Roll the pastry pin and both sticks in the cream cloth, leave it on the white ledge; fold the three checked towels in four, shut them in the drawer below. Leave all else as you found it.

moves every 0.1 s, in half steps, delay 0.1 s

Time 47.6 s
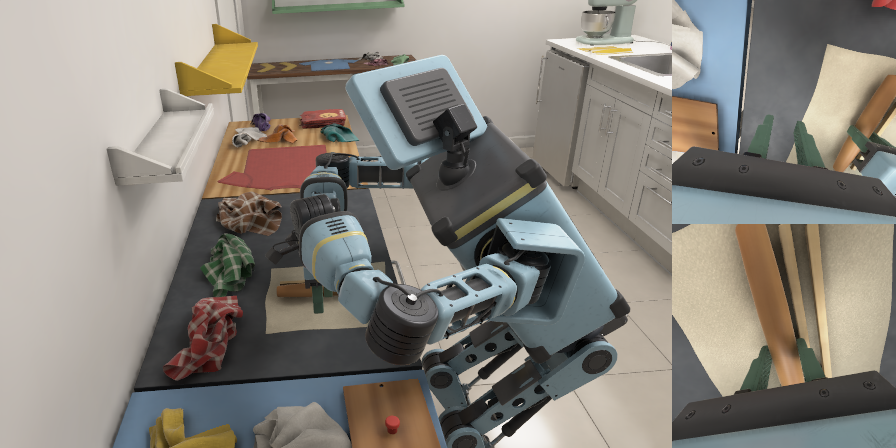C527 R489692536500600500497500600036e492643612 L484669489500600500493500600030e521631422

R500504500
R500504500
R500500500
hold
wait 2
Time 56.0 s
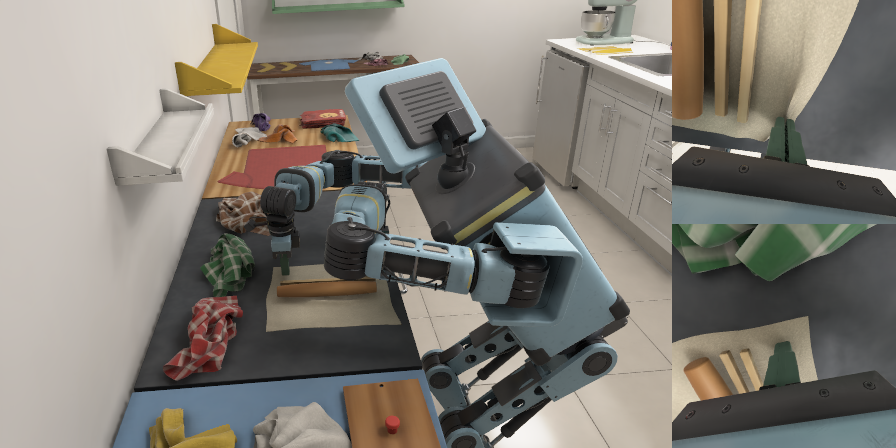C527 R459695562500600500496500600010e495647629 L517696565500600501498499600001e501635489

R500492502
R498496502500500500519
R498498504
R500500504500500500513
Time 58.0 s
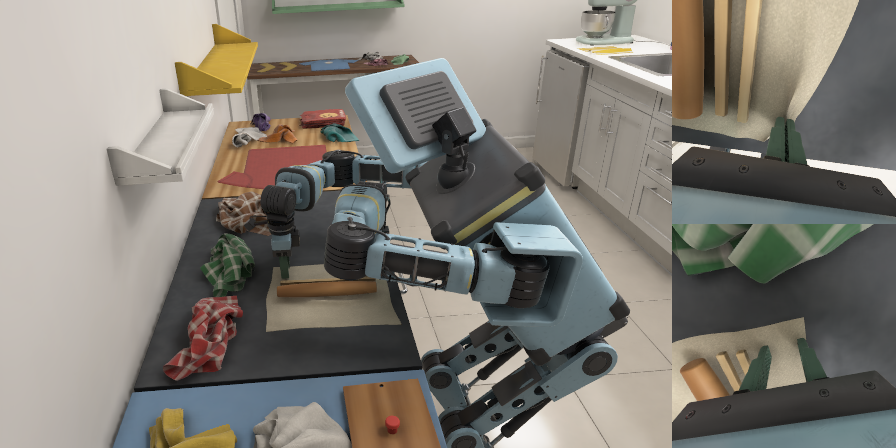C527 R459695563500600499496501600034e496648630 L517696565500600501498499600001e501635489

R500508500502500500500
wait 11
R500510502
hold
R500508500
hold
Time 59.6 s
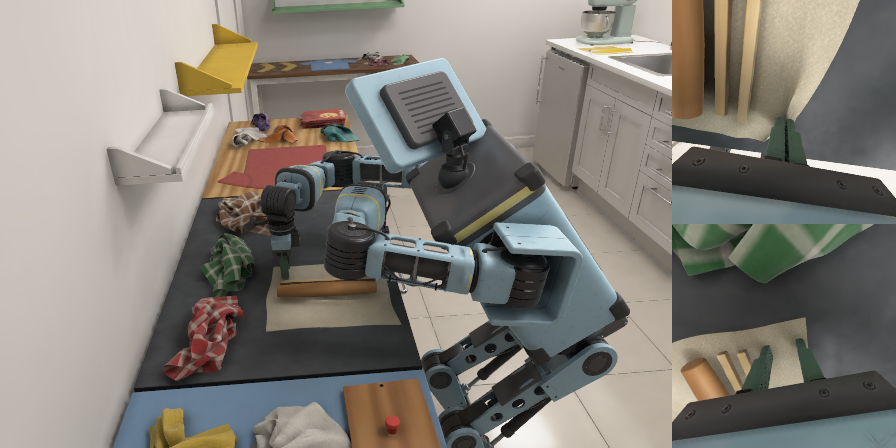C527 R459695563500600499496501600034e496648630 L517696565500600501498499600001e501635489

hold
hold
hold
hold
hold
R500510502
hold
R500508500
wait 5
R500510502
hold
R500508500
hold
hold
hold
R500510502
hold
R500508500
hold
hold
hold
hold
R500510502
hold
R500508500
hold
hold
hold
R500510502502500500495
R500510500
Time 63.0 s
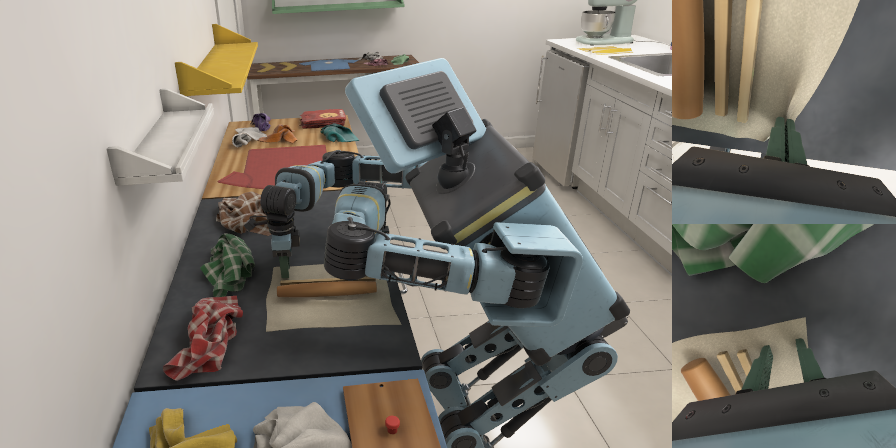C527 R459695563500600499496501600031e496648630 L517696565500600501498499600001e501635489

hold
R500508500
R500508500502500498495
hold
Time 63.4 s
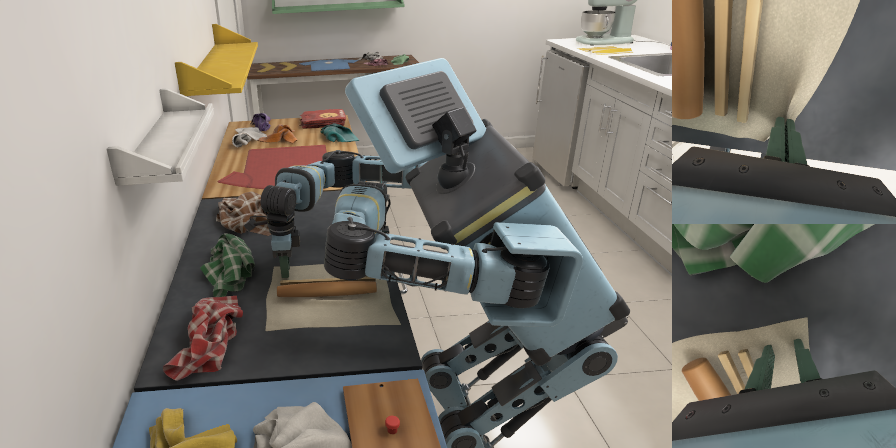C527 R459695563500600499496501600024e496648629 L517696565500600501498499600001e501635489

hold
hold
R500510500502500500495
hold
hold
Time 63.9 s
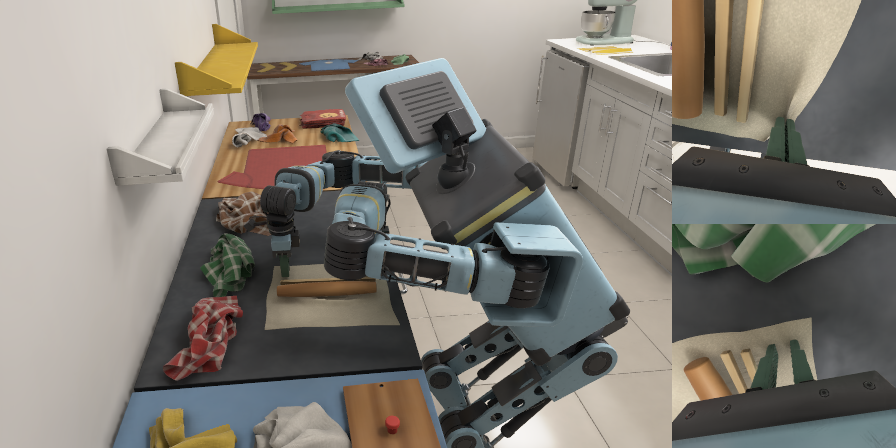C527 R459695563500600499496501600018e496648629 L517696565500600501498499600001e501635489

hold
R500508500502500500496
hold
hold
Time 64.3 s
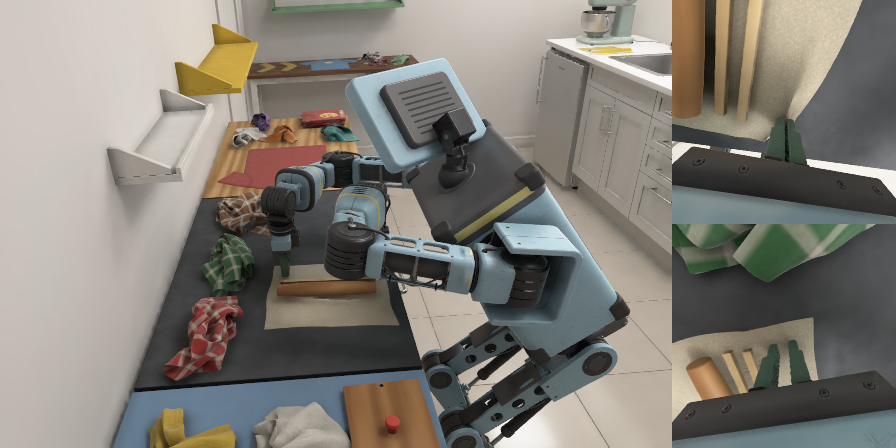C527 R459695562500600500496500600014e496648629 L517696565500600501498499600001e501635489

hold
R500510500
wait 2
R500508500
R500508500500500498496
hold
R500508500502500500497
hold
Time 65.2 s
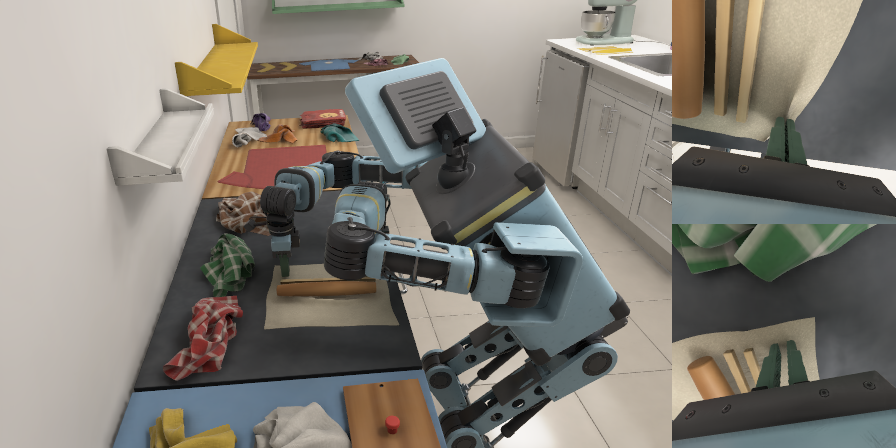C527 R459695562500600499496501600006e496648629 L517696565500600501498499600001e501635489

R500510502502500500497
hold
R498508502502500500507
hold
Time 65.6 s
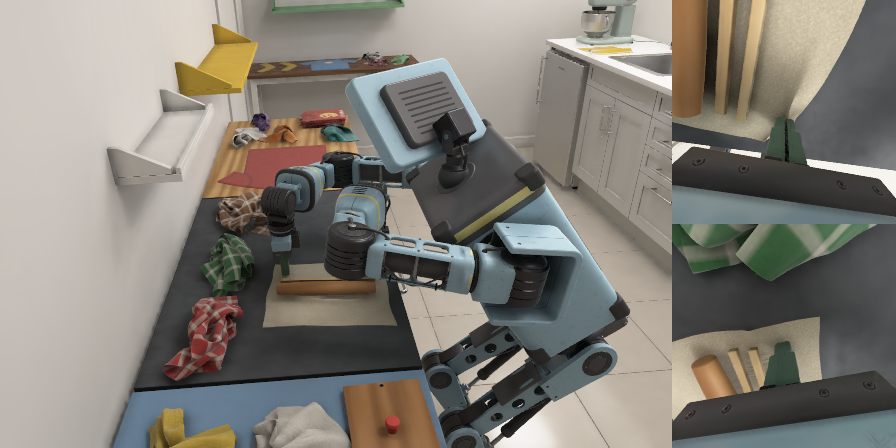C527 R459695562500600500496500600000e495648629 L517696565500600501498499600001e501635489

hold
hold
R500508500500500498495
hold
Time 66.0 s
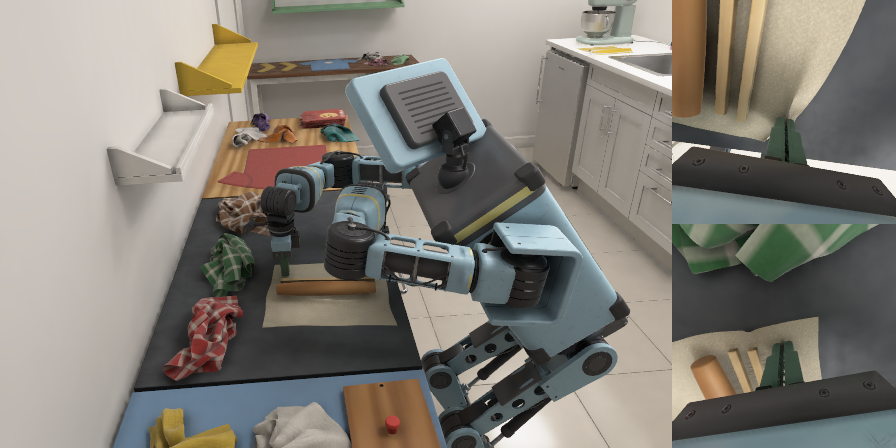C527 R459695562500600500496500600002e495648628 L517696565500600501498499600001e501635489

R500510500
hold
hold
R500508500
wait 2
R500498502
R500496502500500500510
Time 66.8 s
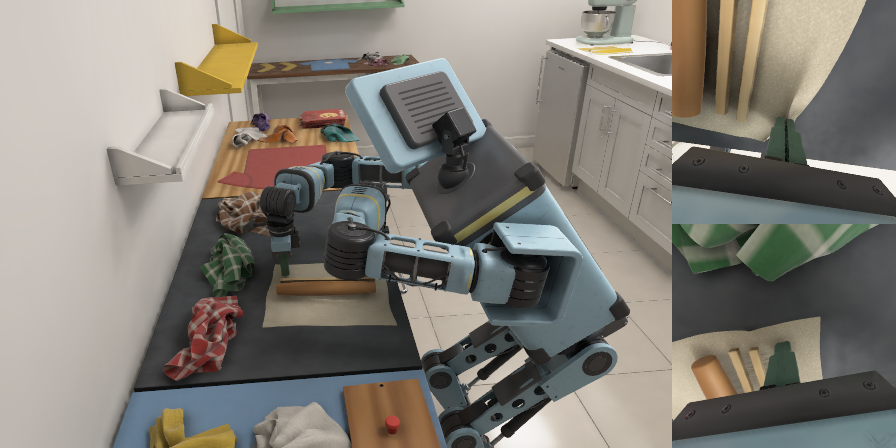C527 R459695562500600500496500600000e495648628 L517696565500600501498499600001e501635489

R500494504500502500508
R500492506500502500523
R502494510500502500500
R502498512498504500527
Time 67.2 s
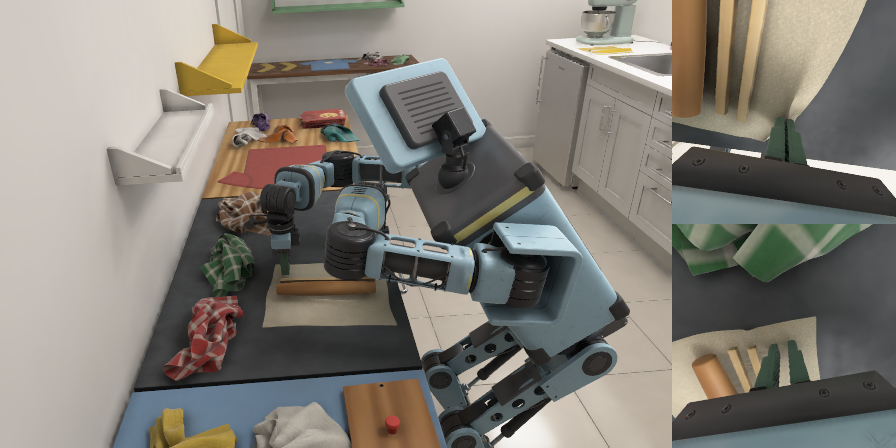C527 R459694563500600500497500600023e496648630 L517696565500600501498499600001e501635489

R502500512498504500500
R502500512500504500500
R502500508
hold
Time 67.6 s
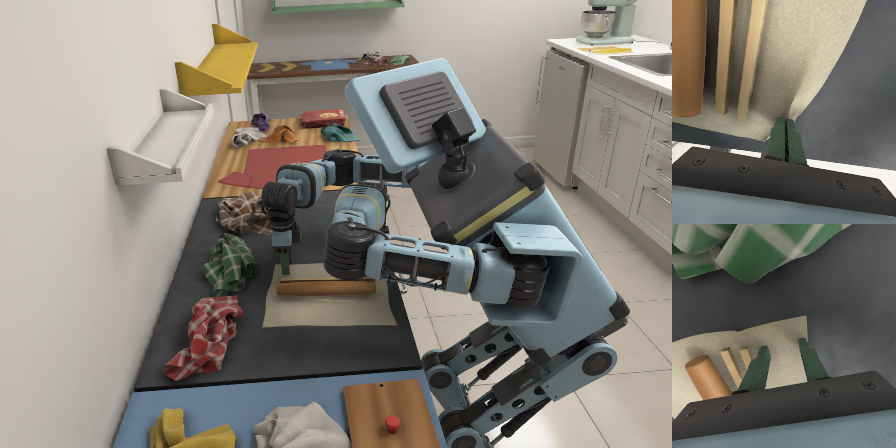C527 R459694566500600499500501600040e497648632 L517696565500600501498499600001e501635489

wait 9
R500504500
R500508500
hold
hold
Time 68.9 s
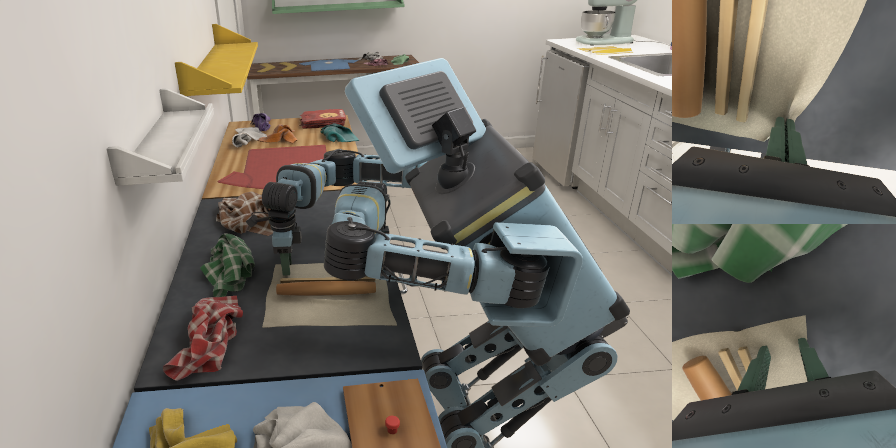C527 R460695566500600499500501600040e497648632 L517696565500600501498499600001e501635489

hold
R498502502
R498506502
R500508500
R500510500
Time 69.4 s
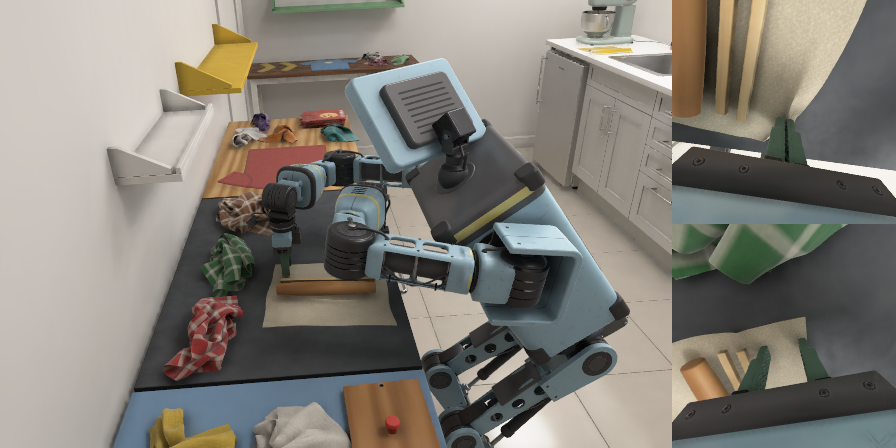C527 R459695566500600499500501600040e497649632 L517696565500600501498500600001e501635489

R500510500
R500510500500500500500
hold
hold
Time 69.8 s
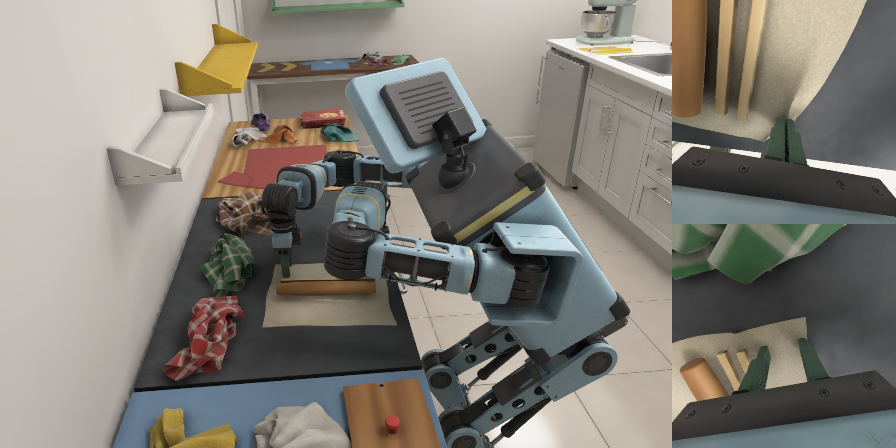C527 R459695566500600498500502600040e497649633 L517696565500600500498500600001e501635489

R500508500
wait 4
R500508500500500500500
R500508500498500500500
hold
R500510500
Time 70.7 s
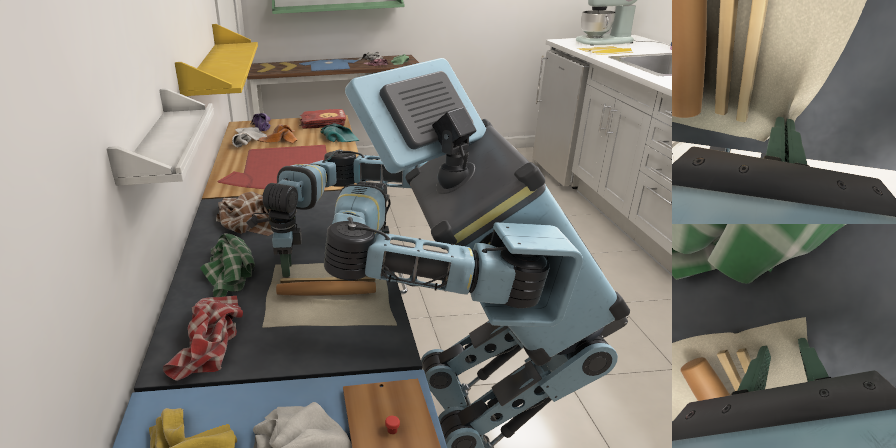C527 R459695566499600498500502600040e497649633 L517696565500600501498499600001e501635489

hold
R500508500
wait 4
R500508500500500498500
hold
R500510500
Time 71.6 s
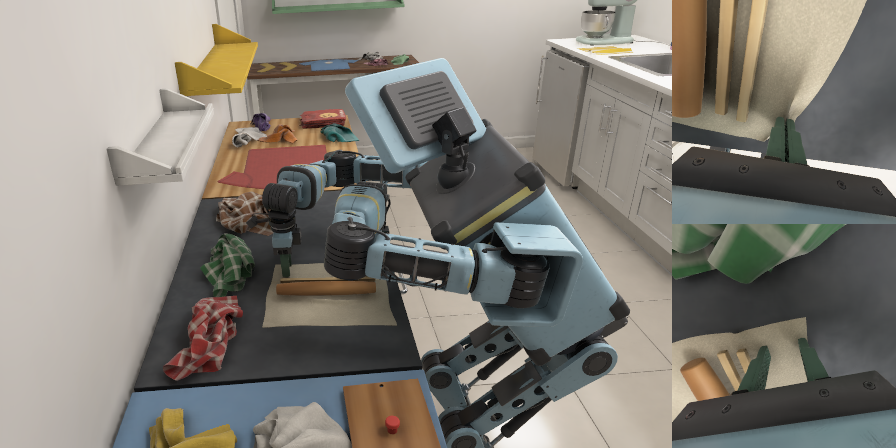C527 R459695566500600498500502600040e497649633 L517696565500600501498499600001e501635489

R500510500500500500500
R500508500
hold
hold
hold
hold
R500510500
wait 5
R500510500500500500495
R500510498
R500510498500500498492
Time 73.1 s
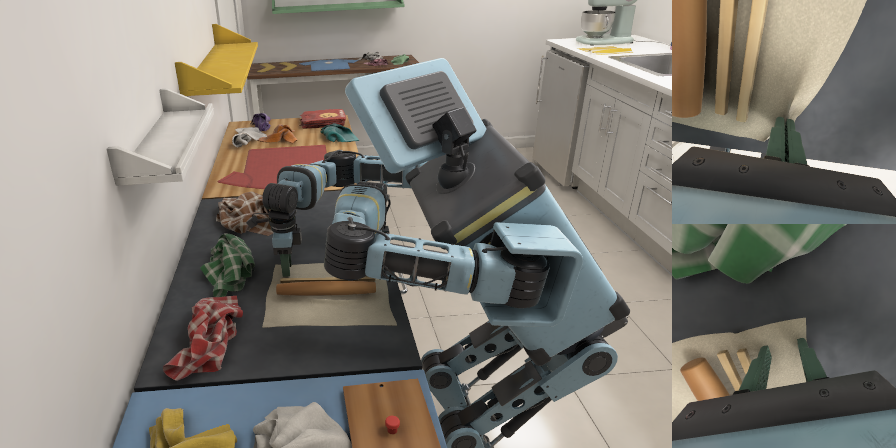C527 R459695566499600498500502600035e497649633 L517696565500600501498499600001e501635489

R500510498
R500510498500500500495
hold
R502510498500500500495
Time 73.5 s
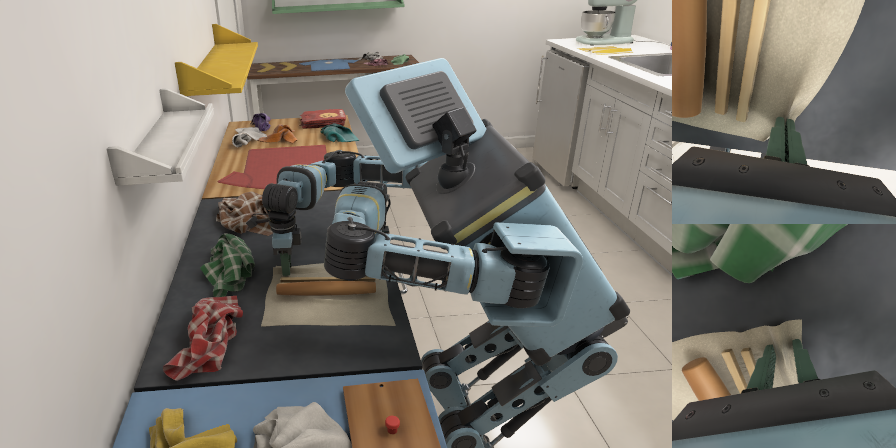C527 R459695565499600498500502600025e497649632 L517696565500600501498499600001e501635489

R502510496
R500510496500500498495
hold
R500510498500500500495
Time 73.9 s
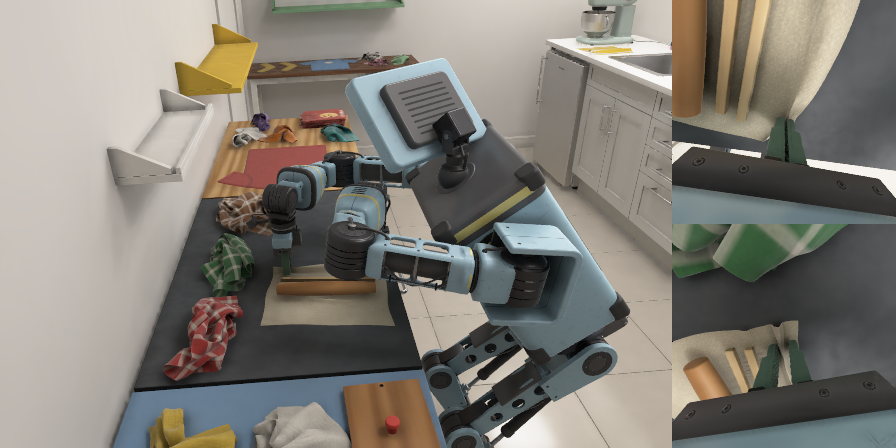C527 R459695565500600498501502600015e497649632 L517696565500600501498499600001e501635489

hold
R500510498500500500497
R500510496
R500510496500500498495
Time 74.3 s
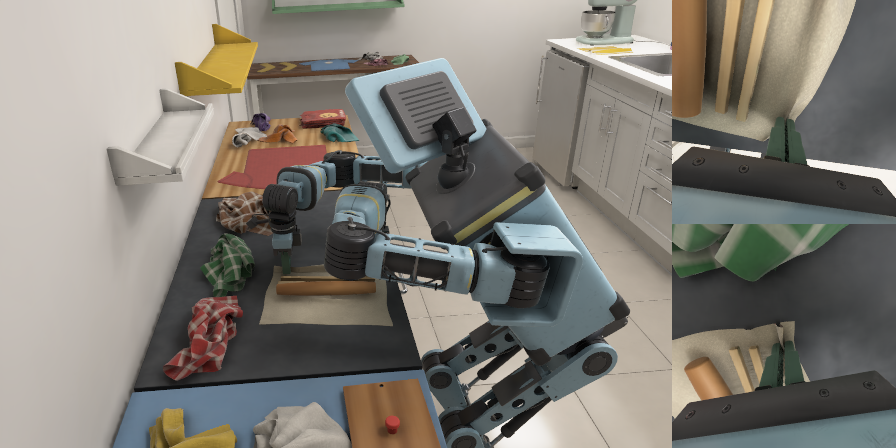C527 R459695564499600498501502600005e497649632 L517696565500600500498500600001e501635489

hold
hold
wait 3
R500502498502500500500 L500498498498502500500
R500494496 L498490496498506500500
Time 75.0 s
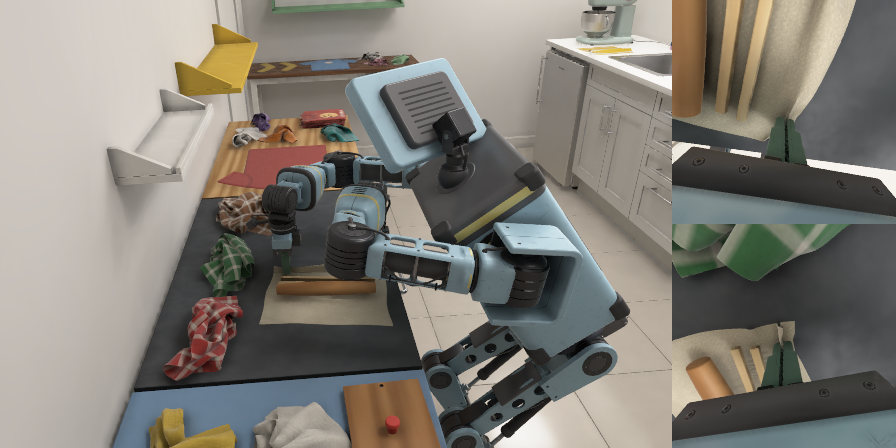C527 R459695564500600499501501600002e496649631 L518695565500600500498500600001e501635489

R500484494502502500500 L498482494500506500500
R500478492 L500478494500504500500
R500478492502502500500 L500478492500504500500
R500480492 L500480492
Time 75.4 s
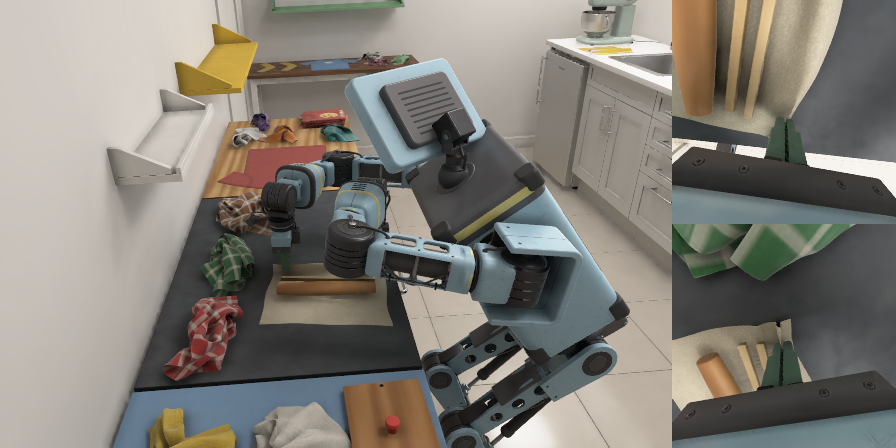C527 R459691562500600500502500600002e496647629 L517691564500600500502500600001e501633487

R500482490502500500500 L500482490502500500500
R500484488504500500500 L500484488504500500500
R500486484504500500500 L498486484
R500486484504500500500 L498486484502500500500
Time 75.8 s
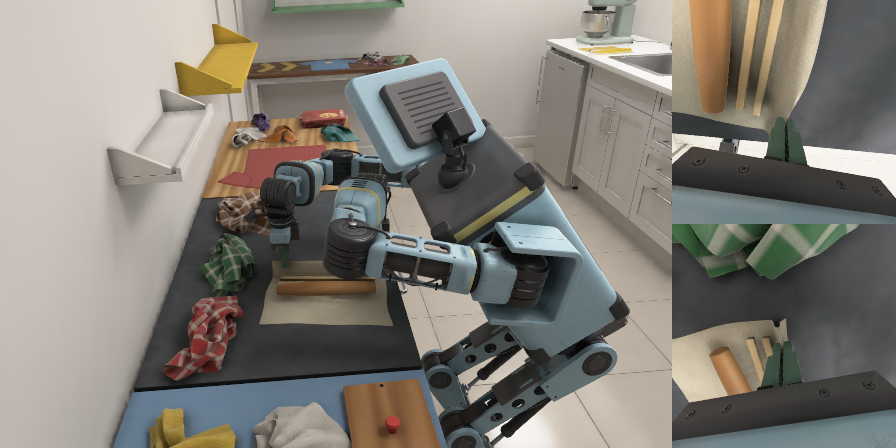C527 R460688559500600502502498600002e494645625 L517687561500600502503498600001e501631483

R498486484 L500488484504500500500
R498488482504500500500 L500488482
R500490482e495482478 L498490482504500500500
R500490482504500500500e496478480 L498490482504500500500
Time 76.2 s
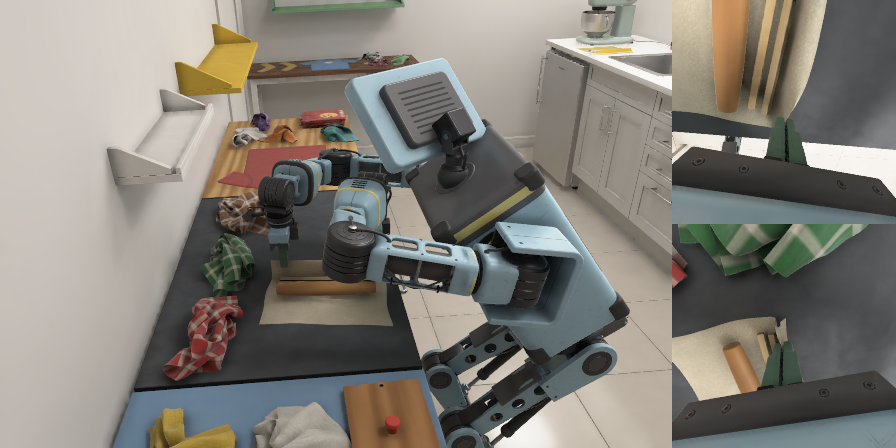C527 R459685556500600505502495600002e493642620 L517685557500600505503495600001e501631478

R498490484506500500500e497478476 L500490482504500500500
R498492482508500500500e497474470 L500492484506500500500
R498492482508500500500e499472472 L500494482508500498500
R500492482506500500500e499476474 L498492482508500498500
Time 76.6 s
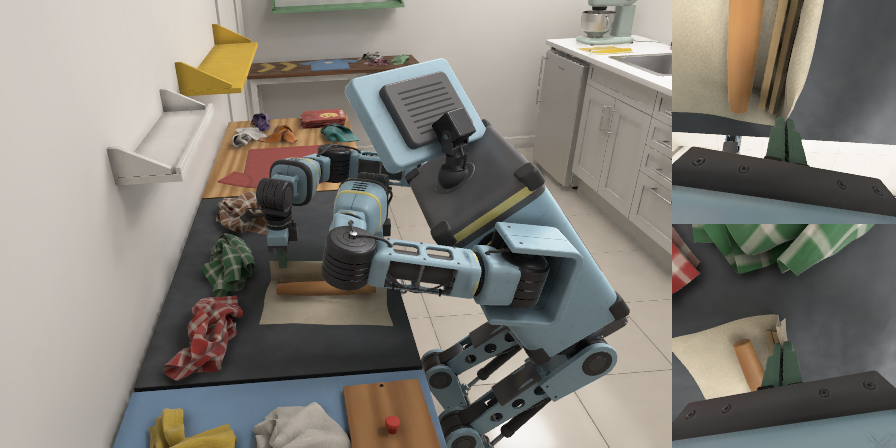C527 R459683552500599510502490599002e492636614 L517683553500600509503491600001e501631471

R500492482506500500500e499480472 L500494482508500500500
R498492482508500500500e499480466 L500496482506500500500
R498496482508500500500 L498496480506500500500
R498498482508500500500 L498496480508500500500
